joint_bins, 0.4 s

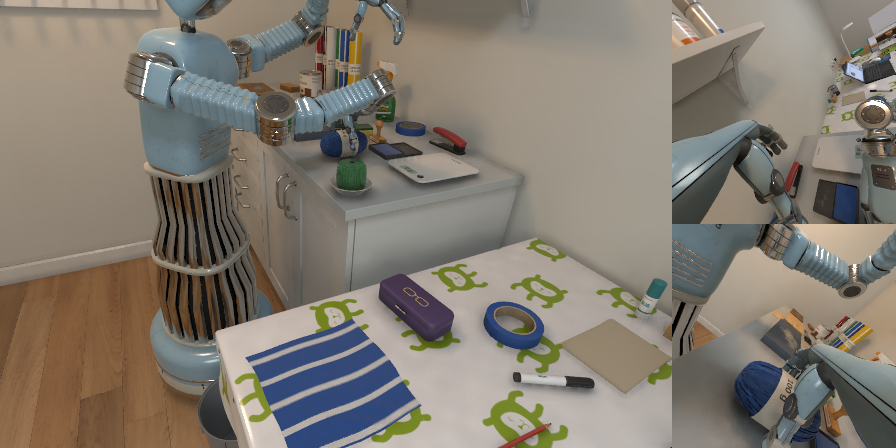R joints 84 14 -49 60 111 -89 -74, 450 174 954, 2 2 -100, -69 73 0, 102, tips 16 29 126, 25 148 127, 6 148 127, -11 149 122, -27 149 109. L joints 81 89 -22 112 85 -95 44, 496 271 1236, 0 0 -100, -100 0 0, 108, tips 16 -23 126, 25 -155 127, 7 -155 127, -11 -156 122, -28 -156 103. Torso joints 339. Camera 796 -953 1334, -26 82 -50, 94 33 4

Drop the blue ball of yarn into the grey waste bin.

128 127 128 127 128 128 127 211 128 133 129 128 123 128 128 122 129 128 123 128 127 124 128 128 128 128 128 128 128 128 255 128 128 128 128 128 128 128 128 128 128 128 128 128 128 128 128
